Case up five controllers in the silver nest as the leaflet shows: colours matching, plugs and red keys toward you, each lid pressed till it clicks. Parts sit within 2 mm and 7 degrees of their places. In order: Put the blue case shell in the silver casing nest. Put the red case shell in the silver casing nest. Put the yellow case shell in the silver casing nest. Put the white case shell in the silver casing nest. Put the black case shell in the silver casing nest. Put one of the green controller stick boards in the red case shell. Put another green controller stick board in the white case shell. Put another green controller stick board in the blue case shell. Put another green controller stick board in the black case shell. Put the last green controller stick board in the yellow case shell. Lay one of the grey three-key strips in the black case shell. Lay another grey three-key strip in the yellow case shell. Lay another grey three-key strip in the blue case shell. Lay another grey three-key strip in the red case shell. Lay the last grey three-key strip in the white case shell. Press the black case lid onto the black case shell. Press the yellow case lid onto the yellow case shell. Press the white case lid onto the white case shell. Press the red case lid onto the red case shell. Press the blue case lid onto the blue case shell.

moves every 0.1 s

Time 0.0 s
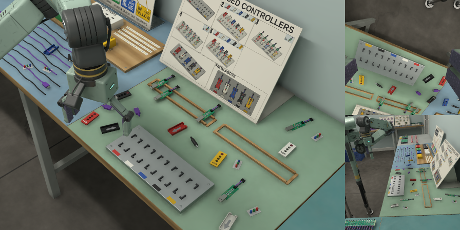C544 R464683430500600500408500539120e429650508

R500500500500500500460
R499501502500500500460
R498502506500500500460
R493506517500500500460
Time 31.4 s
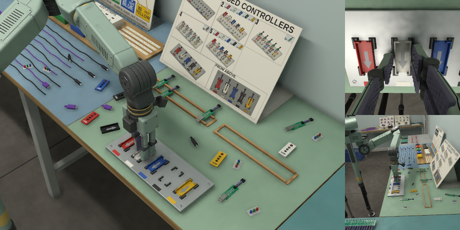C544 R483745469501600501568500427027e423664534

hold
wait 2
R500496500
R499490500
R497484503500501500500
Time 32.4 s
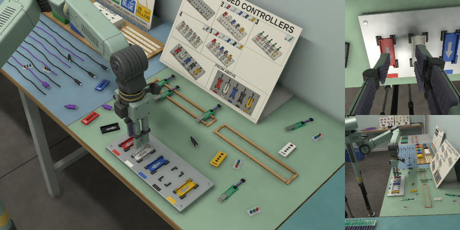C544 R476737476501600501560500420036e413664540

R459504543500519501500
R461510541500518501500
R468513534500515501500
R480511523500510501500
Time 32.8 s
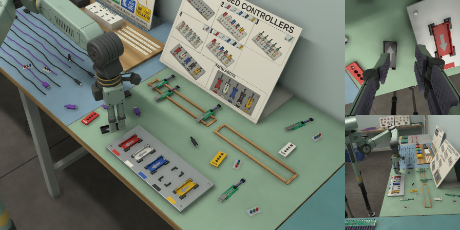C544 R460741493500600500538500407036e390668549

R489507512500505500500
hold
R499501501
hold
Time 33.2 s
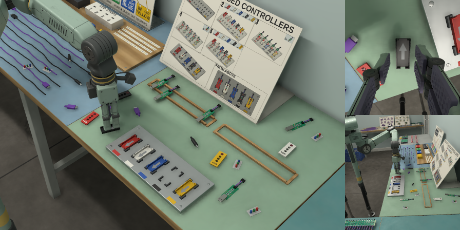C544 R458743496501600500533500406036e386670550

hold
R500502500
R499505499
R499510499
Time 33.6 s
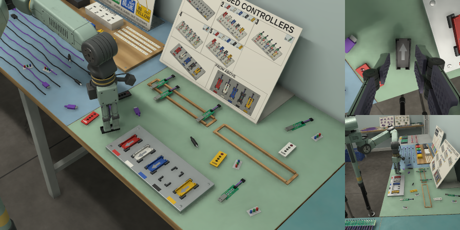C544 R457744496500600500534500406036e386670550

R499513499500501501500
R500511500
R500507500500500500483
hold
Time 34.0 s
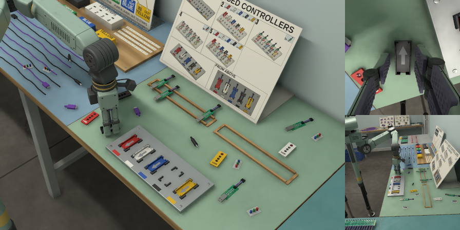C544 R457748496500600500533500406036e387672550

hold
R500500500
hold
hold
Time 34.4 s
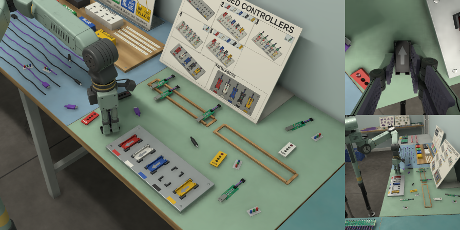C544 R457748496500600500533500406023e387672550

R500499500
R500494500500500500494
R500487500
R502478498500502500500
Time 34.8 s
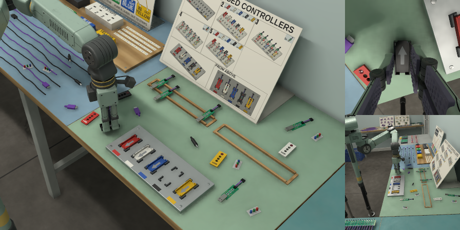C544 R457745496500600500533500406023e386671550

R504473496500507500500
R509480490500517500500e513498497
R515491484500526501500
R520499479500534501500
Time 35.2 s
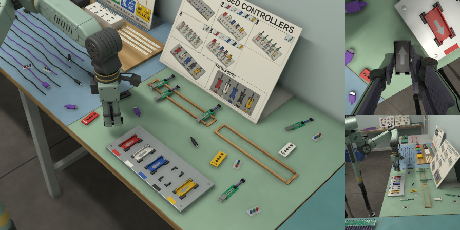C544 R462737491500600500505500400023e391669549

R523500476500540500500
R524501475500542499500
R523501475500541499500
R523500475500542500500
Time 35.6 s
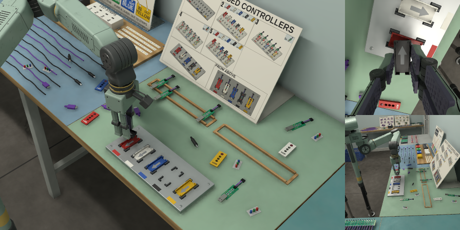C544 R471738481500600501453500412023e407673545

R524500475500542500500
R524500475500542500500
R524500475500542500500
R524500475499542500500
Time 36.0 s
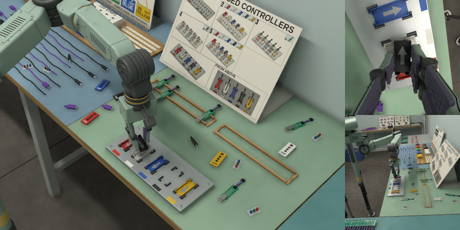C544 R482737469499600501407500463023e422676538

R523500475499542499500
R524500475500543499500
R524500475500542499500
R524501474500542500500
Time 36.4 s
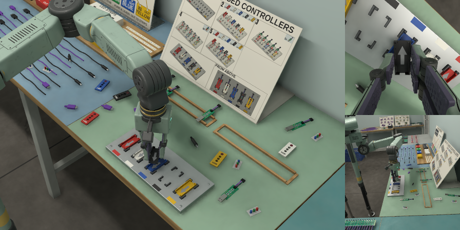C544 R492738458500600500403500525023e434679530

R523503475500542500500
R521506478500537499500
R518508481500531499500
R511507488500521500500
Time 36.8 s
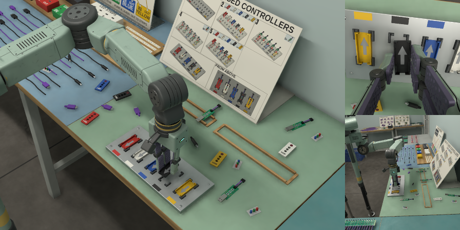C544 R501740449500600501427499568023e444682520

R506504494500511500500
R502501498499504499500
hold
hold
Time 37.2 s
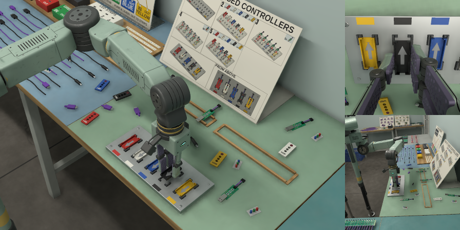C544 R502741449500600500432500573023e445683519

R500502500
R500503500
R500506500e501507500
R500507500
